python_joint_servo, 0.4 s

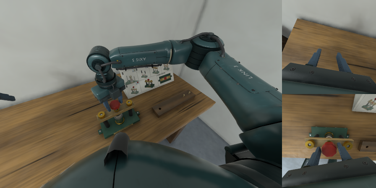R joints 97 7 -92 96 -83 88 -126, 384 54 164, 0 0 -100, 57 -82 0, 53. L joints 127 95 -120 114 -113 71 42, 450 497 206, 55 19 -81, 34 -94 1, 50. Torso joints 371. Base. Head -11 46. Camera 108 -15 499, 68 -13 -72, -18 -98 0
right.servo_j([1.688, 0.121, -1.610, 1.676, -1.456, 1.530, -2.204])
right.gripper.move(0.053)
left.servo_j([2.221, 1.656, -2.086, 1.989, -1.964, 1.231, 0.734])
left.gripper.move(0.050)
torso.move(0.371)
base.move(0.000, 0.000, 0.000)
head.move(-0.184, 0.805)

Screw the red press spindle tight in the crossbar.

right.servo_j([1.672, 0.121, -1.595, 1.675, -1.469, 1.546, -2.620])
head.move(-0.183, 0.804)
